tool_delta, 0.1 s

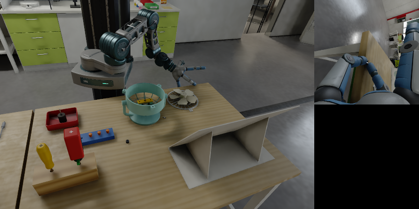R 287 646 1047, 84 43 -31, -12 -42 -90, 4, tips 0 -11 157, 117 0 144, 0 12 157, -117 0 144. Base. Camera 654, 5 62 78, 100 -8 0

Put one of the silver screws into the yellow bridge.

R500500500500500500496t500505497i493500505m500492496r507500505 B500500500
